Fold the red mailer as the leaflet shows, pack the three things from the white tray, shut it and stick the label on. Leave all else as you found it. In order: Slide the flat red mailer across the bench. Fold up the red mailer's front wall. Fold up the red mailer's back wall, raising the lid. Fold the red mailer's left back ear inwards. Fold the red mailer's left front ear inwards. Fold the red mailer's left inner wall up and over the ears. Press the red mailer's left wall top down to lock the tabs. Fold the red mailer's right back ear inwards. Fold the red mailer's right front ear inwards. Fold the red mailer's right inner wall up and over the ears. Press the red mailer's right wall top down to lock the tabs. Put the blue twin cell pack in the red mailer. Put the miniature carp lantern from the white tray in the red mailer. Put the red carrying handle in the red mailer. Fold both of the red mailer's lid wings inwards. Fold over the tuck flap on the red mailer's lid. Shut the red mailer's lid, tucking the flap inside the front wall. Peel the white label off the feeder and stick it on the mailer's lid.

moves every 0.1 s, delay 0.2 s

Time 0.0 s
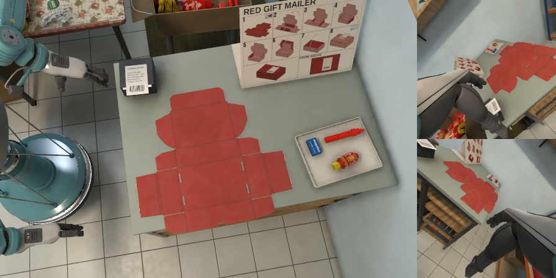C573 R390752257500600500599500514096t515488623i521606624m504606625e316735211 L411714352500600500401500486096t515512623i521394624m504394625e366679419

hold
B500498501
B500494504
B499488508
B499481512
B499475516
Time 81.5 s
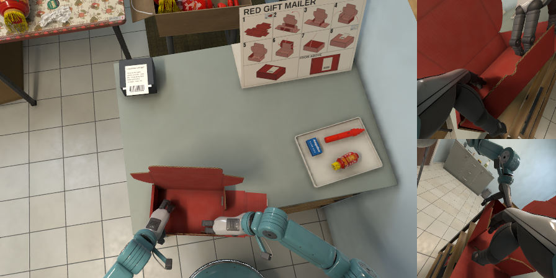C573 R505781261483598501402483508058t515510624i521583625m504583625e596752224 L462785265510600499476501403096t516508623i522394624m504394625e406741185

R516459502501501504500t501522497i500486499m500493499
R522466499501502506500t502530494i500481497m500489498
R531482493501505509500t500493500i500504500m500500501 Lm499514502
R539498488502508513500m500504501
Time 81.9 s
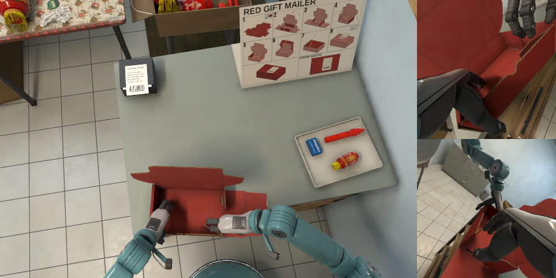C573 R509769262479598503403479508041t516521624i521575625m504580625e600750226 L462785265510600499476501403096t515507622i522394624m504394625e406741185

R543507485503509515500e554480439
R543508484504509515500
R542508484504510515500
R542509486503510515500e532464447 Lt501500500
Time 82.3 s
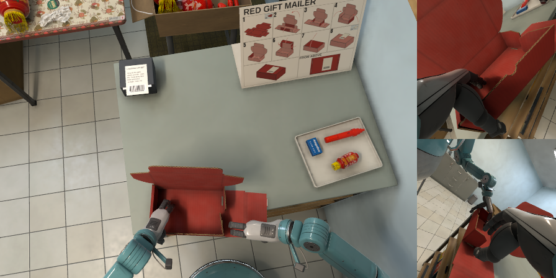C573 R524765257463592508409462517047t516517624i521578625m504579625e619744209 L462785265510600499476501403096t515507622i522394624m504394625e406741185

R541514488503510514500e505482437
R539519489504511513500e480500430 Lt501500501
R535529490505511513500e462512436
R529542491506511512500
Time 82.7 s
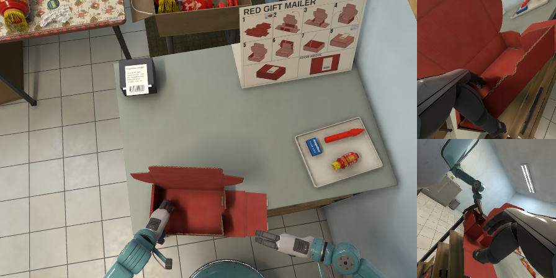C573 R541768251445581519423442526050t516515624i521579625m504580625e632731184 L462785265510600499476501403096t516507622i522394624m504394625e406741185

R520549494505511511500
R511552497504509509500 Lm500514503
R500550503503507506500
R489543509502505503500e473524517
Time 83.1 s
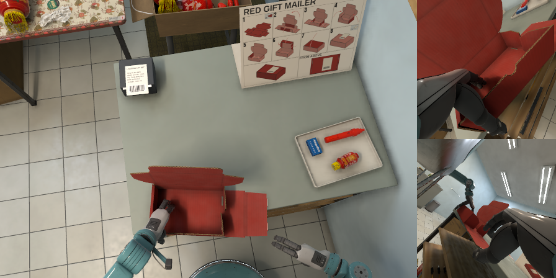C573 R553783247435568535440426532050t516514624i521579625m504580625e613739164 L462786265510600499476501403096t516508623i522394624m504393625e406741185

R478525514500501501500 Lm499515503
R471503518499498499500 Lt499500500
R476484517499494497500
R486469512498490496500
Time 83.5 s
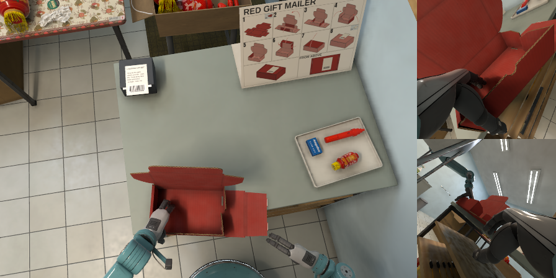C573 R549800251433561542448421532050t516514624i521579625m504580625e600749169 L462785265510600499477501403096t516507623i522394624m504393625e406741185

R492463510497488495500
R492463512497487494500e537489528
R489464516498486494500e535490540
R486466519498485494500
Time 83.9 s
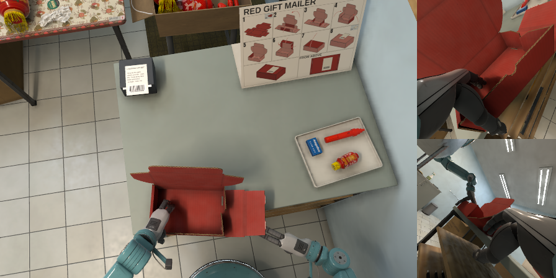C573 R542789256432566531440425527050t516514624i521579625m504579625e608748176 L462785265510600499476501403096t516508623i522394624m504394625e406741185

R481470519498486493500m501501500
R476475516498489493500 Lm500514502
R471478514498492493500
R466480512499493493500
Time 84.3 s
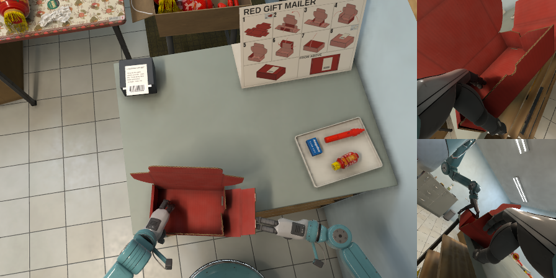C573 R536775263434574515428432515050t516514624i521579625m504579625e620744195 L462785265510600499476501403096t515508623i522394624m504394626e406741185

R464484511499494493500
R464488510499496492500m499501500
R464494508499497488500 Lt501500500
R465502506498499485500
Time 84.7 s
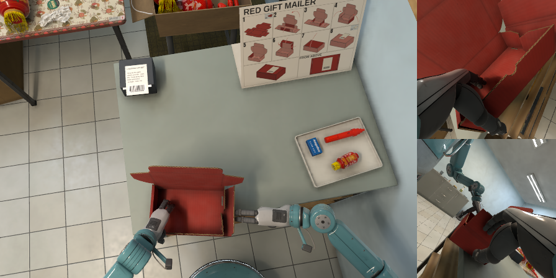C573 R523767268441581506420441508050t516514624i521579625m505579625e618744214 L462785265509600499477501403096t515508623i522394624m504394625e406741185

R470512506498500483500
R475520506499500482500i500503501
R483524505499500481500i500504501m500501501
R492526503499499481500 Lt500499500
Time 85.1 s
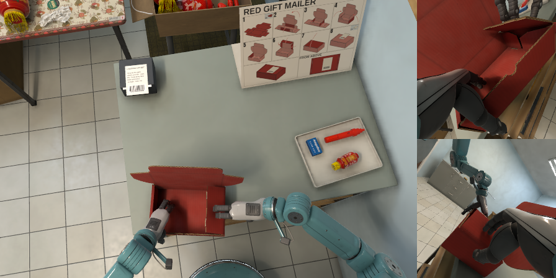C573 R509768271460591503409460507049t516514624i521576625m504579625e607745230 L462785265509600499477501403096t516508623i522394624m504394625e406741185

R499528503499498482500
R504530502499498482500i500499499 Lt499500500
R505523501499499486500m500499500 Lt499500500
R503510501i500498500m500499500
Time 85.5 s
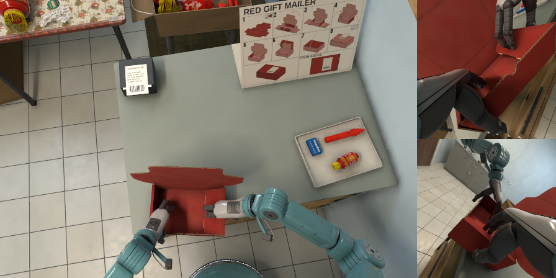C573 R506779272486599501401486505051t516514624i521580626m504581626e597745238 L462785265510600499477501403096t516507623i522394624m504394625e406741185

Lm499513502
Rm500498499
Ri500498500
hold
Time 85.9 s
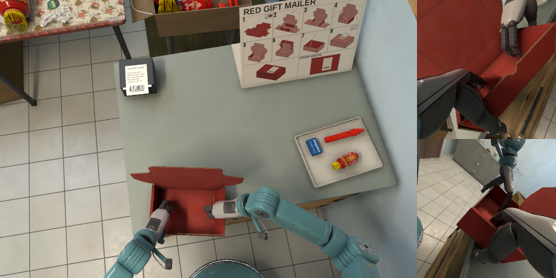C573 R507784273498600500400498505051t516514624i521580625m504580625e594745240 L462785265510600499476501403096t516508623i522394624m504394625e406741185

hold
Ri499498500m500498500
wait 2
R500501502500500499500t500504501i500499500m500499500
R499500503500500498500t500505501i501500500m500500499
Rm500501500
R499501501500500499500t499505500m500501500
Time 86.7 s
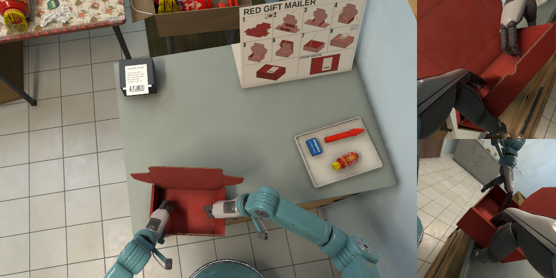C573 R507784273499600500400499504048t516516624i521579625m504580625e594745240 L462785265510600499476501403096t516508623i522394624m504394625e406741185

Rt499505499
Rt500505500
Rt500504500
Rt500503500
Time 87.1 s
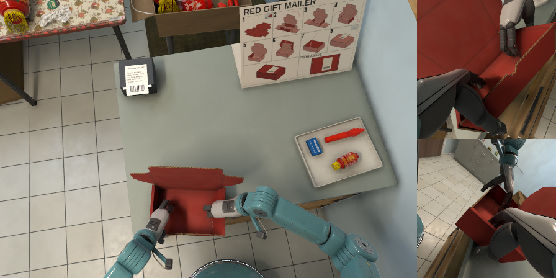C573 R507784273500600500400500504043t515522624i522580625m504581625e593745241 L462785265510600499476501403096t516508623i522394624m504394625e406741185

Rt500504500
Rt500504500
hold
Rt500504500
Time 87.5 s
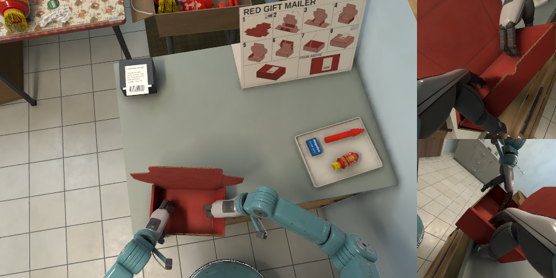C573 R507784273500600500400500504039t515527625i522580625m504581625e593745241 L462785265510600499476501403096t516508623i522394624m504394625e406741185

hold
Rt500503500
Rt500503500
R501501501t500503500 Lm499513502
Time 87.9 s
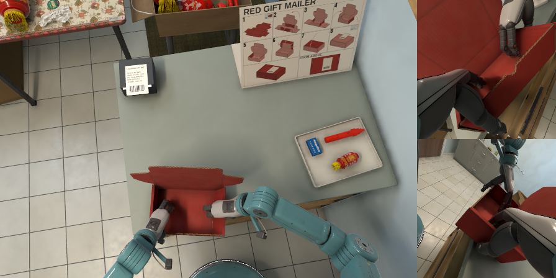C573 R507784273500600500400500504034t515531625i522580625m504581625e593745241 L462785265510600499476501403096t516508623i522394624m504394625e406741185

R502501501t500503500
R503501500t500504500
R503501500
R502500501t499504500i499500500
R502500501t499504500
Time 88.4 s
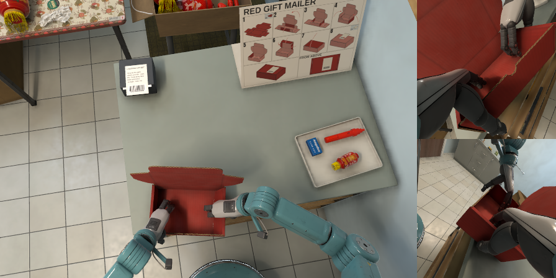C573 R508784273500600500400500504031t516535625i522580625m504581625e594745240 L462785265510600499476501403096t516508623i522394624m504394625e406741185

Rt500504500
Rt500504500
Rt500501499i500498500
Rt501512495i500491499m500494499
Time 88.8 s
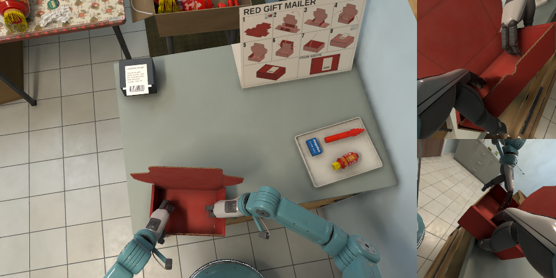C573 R509784273500600500400500504027t515540625i521582625m504582625e595744240 L462785265510600499476501403096t516508623i522394624m504394625e406741185

Rt503522490i500483498m500490499
Rt504529486i499478496m500488498
Ri499480496 Lm500513503
Ri499481496
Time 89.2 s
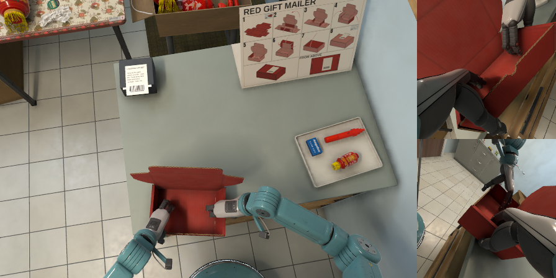C573 R509785273500600500400500504022t515542624i521579625m504579625e595744240 L462785265510600499476501403096t516508623i522394624m504394625e406741185

hold
Ri500487497
Rt502525488i500489498m500495499
hold
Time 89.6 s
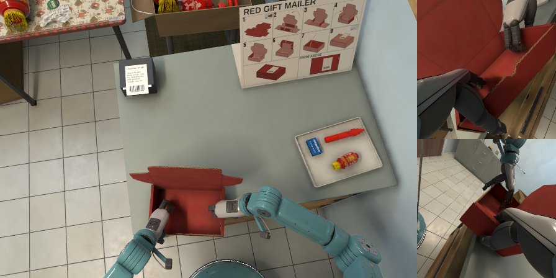C573 R510785273501600500400501505005t516549622i521568624m504570624e595744240 L461785265509600499477501403096t515508623i522394624m503394625e406741185

Ri499488497 Lm501512502
Rt502525487
hold
Rt502525487m500496498 Lt501500500m501511502
hold
Lm502511502
hold
Lt500499500
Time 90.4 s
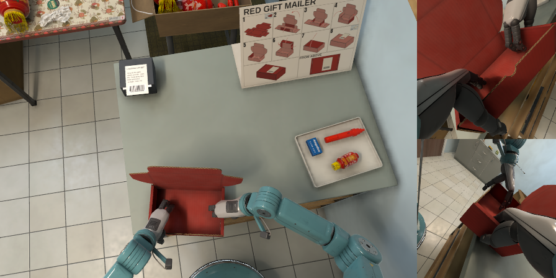C573 R510785273501600500400501505004t516550623i520568625m504569623e595744240 L461785265509600499477501403096t516508623i522394624m504394625e406741185

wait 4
Lm502510502
Rt501524487m501495498
hold
L500501495
L500485496493500499500m502510503
L499469499495500498500t499503500m501508502
Rt501523489i500485496m500492498 L499459502498500497500t499504500m499496499
L499458502t499504500m499491498
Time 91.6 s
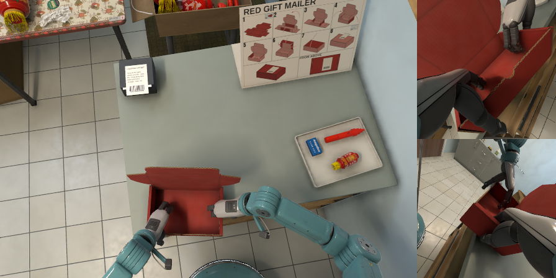C573 R509785273500600500400500504004t515551622i520569625m504570623e595744240 L461783264510599495478497403094t516507623i522394624m506402627e405740186

L498459502498500498500m499492498
R503500506500499500500 L494468504502501497500m499495499
R507500516500497500500 L486482509509502496500
R510500524500496500500 L479492513513502496500e484485480
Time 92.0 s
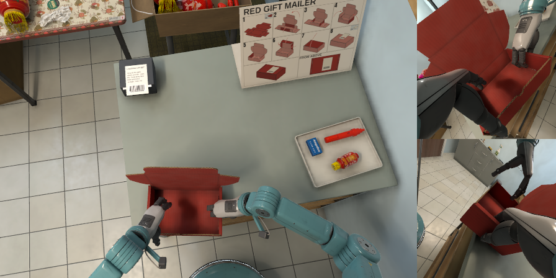C573 R509784273500600500400500505004t515552623i521570625m504571624e595744240 L461765265513599493477496403096t515512623i522394624m505396626e402736192

R511500527500495500500 L477494514514502496500
R512501527500495500500 L478494514514502496500
R511500526500496500500 L478495514514502496500
R510500525500496500500 L477495514515502496500
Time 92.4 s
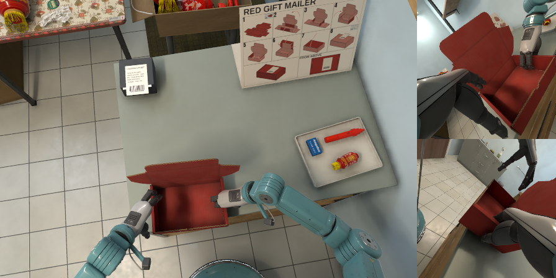C573 R513784282500600500400500499004t514552623i521569625m504571624e594741245 L453759270519598509475513404096t515512623i522394624m504394626e396730185

R510500524500496500500t503521489m500490496 L477495514515502496500
R509500521500497499500 L483496511511501497500
R507500519500498499500 L492499506
R505500513501498500500 L498500501502500500500
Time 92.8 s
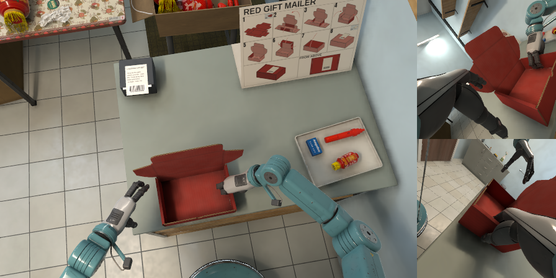C573 R517784293500600500400500492004t514551623i521569625m504572624e593737250 L444756277525592529473535410096t515512623i522394624m504394625e391724178

R503500506 L500500500
hold
hold
hold
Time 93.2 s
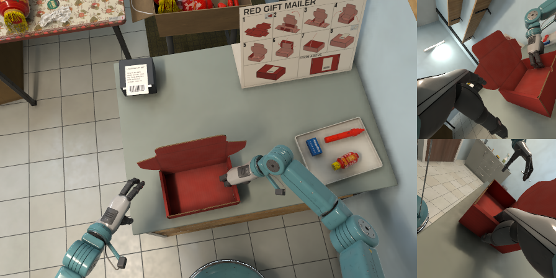C573 R520784299500600500401500489004t514551623i521569625m504571624e591735252 L442756279526591533473540412096t515512623i522394624m504394625e391723177

hold
hold
R501500499 L501499499
L501499498
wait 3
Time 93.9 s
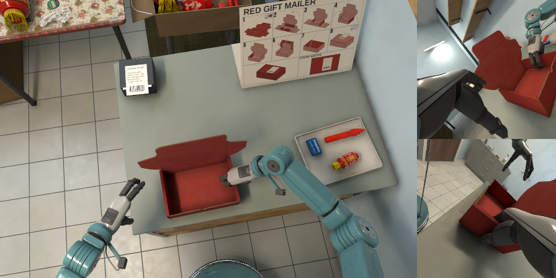C573 R520784299500600500401500489004t514551623i521569625m504571624e591735252 L442756278526591533473540412096t515512623i522394624m504394626e391723177

hold
B501500500
B510497500
B524494500
Rt503520490m500489496 B535491500
B537490499
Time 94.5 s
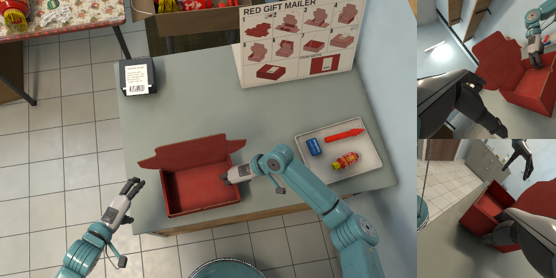C573 R520784301500600501401500489004t514551623i521569625m504571624e591735254 L442755281526590534473540413096t515512623i522394624m504394626e391723178

B529492499
R500498498 B514497500
hold
hold
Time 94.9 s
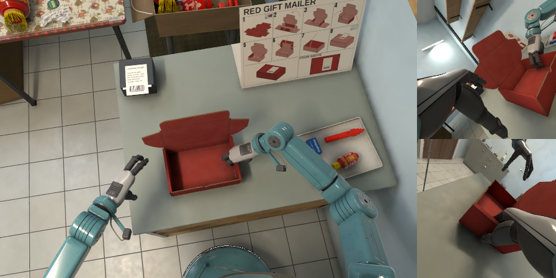C573 R522785317500600500401500489004t515551623i521569625m504571624e593735269 L444756297526591533473540412096t515512623i522394624m504394625e392723194

hold
hold
hold
hold
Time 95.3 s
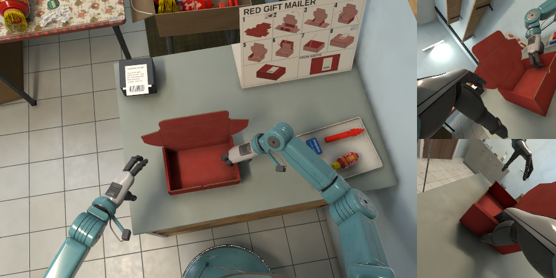C573 R521784316500600500401500489004t515551623i521569625m504571624e592735269 L443756296526591533473540412096t515512623i522394624m504394625e392723194

hold
hold
hold
hold
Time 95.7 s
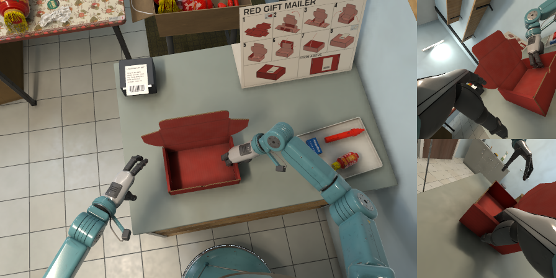C573 R521784316500600500401500489004t515551623i521569625m504571624e592735269 L443756296526591533473540412096t515512623i522394624m504394625e392723194

Rt502515493i500489497m501492497
Rt501505498i500496499m500497499
Rt500499500i500501500m500501500
Rt500499500i500501500
Rt500499499i500502500m500502500
Rt500498499i500502500m500502500
Rt500492499i500506500m500506500
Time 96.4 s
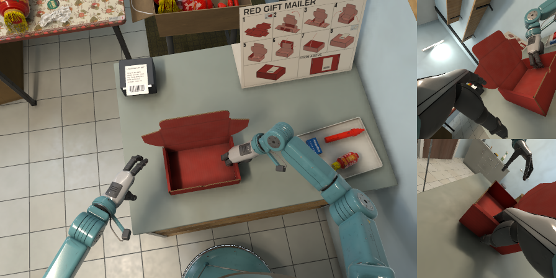C573 R521784316500600500401500489008t515549624i521571625m504572624e593735270 L443756296526591533473540412096t515512623i522394624m504394625e392723194

Rt500480500i500511501m500512501
Rt500476501i500512500m500513501
Rt500479501i500507500m500508501
Ri500501500m500501500
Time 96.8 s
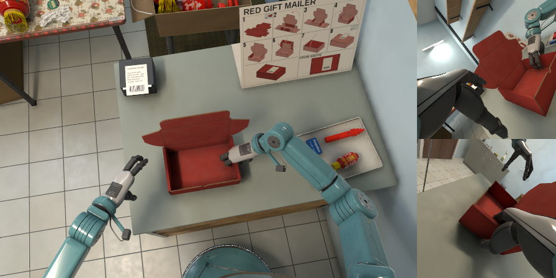C573 R521784316500600500401500489031t515536623i521580626m504582625e593735270 L443756296526591533473540412096t515512623i522394624m504394625e392723194

Rt500494501i500497500m500498500
Ri500496500m500496500
Ri500496500m500496500
Ri500496500m500496500
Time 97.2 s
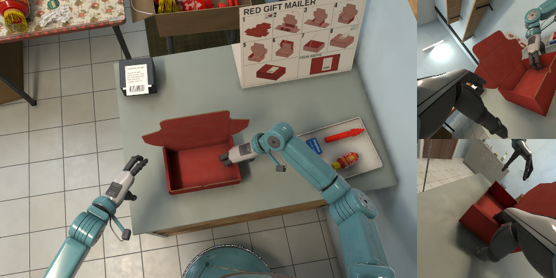C573 R521784316500600500401500489050t515519624i521583625m504585625e593735270 L443756296526591533473540412096t515512623i522394624m504394625e392723194

Ri500496500m500496500
Ri500496500m500495500
Ri500497500m500495500
Rm500496500
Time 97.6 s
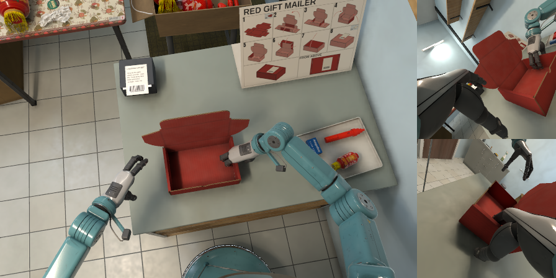C573 R521784316500600500401500489045t515519625i521578626m504580625e593735270 L443756296526591533473540412096t515512623i522394624m504394625e392723194

hold
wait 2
R500499500
R500490500
R500480500
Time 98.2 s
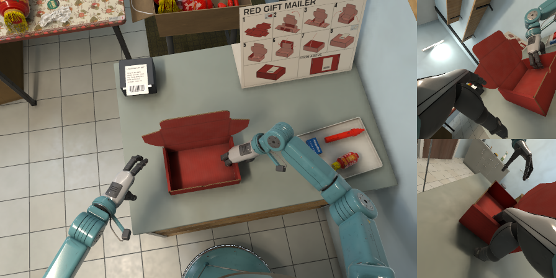C573 R521784316500600500401500489042t515519625i521575626m504575625e593735270 L443756296526591533473540412096t515512623i522394624m504394625e392723194

R500473500
R501471499
R505470498500498500500
R509474496499496500500
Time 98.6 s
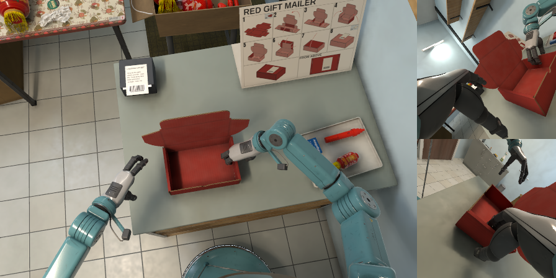C573 R521777316500600500401500489042t515519625i521575626m504575625e594733271 L443756296526591533473540412096t515512623i522394624m504394625e392723194

R509488496499496500500
R507502497500497500500
R503510498
R500511499
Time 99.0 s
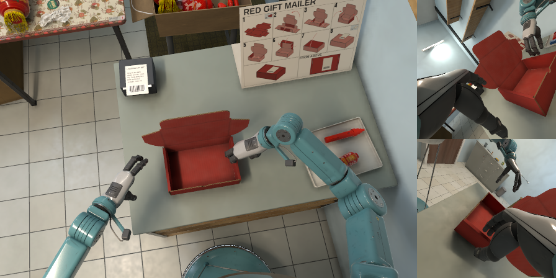C573 R524767315500600500401500485042t515519625i521575626m504575625e597730272 L443756296526591533473540412096t515512623i522394624m504394625e392723194

R500508500
R501508500
Rm500502501
hold
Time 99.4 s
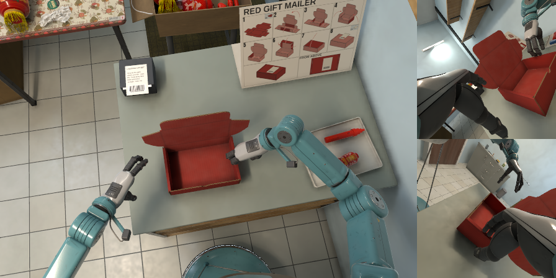C573 R525769314499600501401499484041t515519625i521574625m504574624e598731271 L443755296526591533473540412096t515512623i522394624m504394625e392723194

hold
Rm500503502
hold
hold
Ri501502500m500504502
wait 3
Ri500501501m500504503
Rm500505503
hold
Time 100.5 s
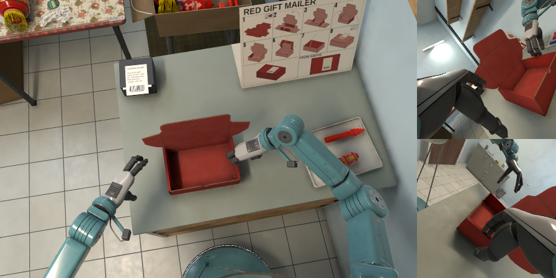C573 R525769314498600501401498484041t515519625i522575625m504574625e598731271 L443756296526591533473540412096t515512623i522394624m504394625e392723194

hold
Ri499501500
hold
Rm499505502
hold
Rm499506502
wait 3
Ri501501500
hold
Ri501500500m500506503
hold
R503503499t500496500i500504500m499510503
R509489499499498498500t500494500i500507499m499513502
R519477499499497498500m500513501
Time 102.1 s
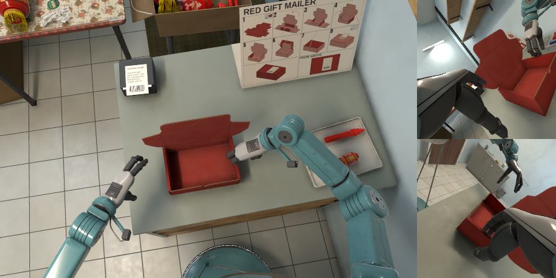C573 R525769314498600501401498484041t515519625i521576626m504575625e598731271 L443755296526591533473540412096t515512623i522394624m504394625e392723194

R535478501500497499500i500502500m500503499
R547488502500497500500i500499501m501495499
R549498506499497500500m500493499
R546502511499497500500m500495499
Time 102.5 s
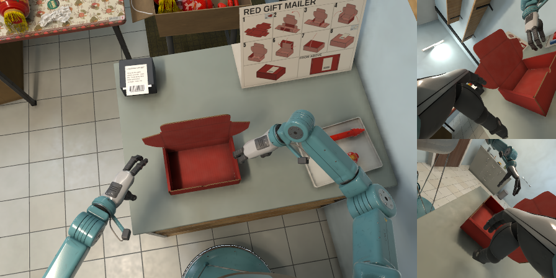C573 R534761314500600501402500481056t515513625i521582625m504587627e604728272 L443756296526591533473540412096t515512623i522394624m504394625e392723194

R546505514500497499500
R547507516500497499500
R548508517500497500500
R547507517500497500500
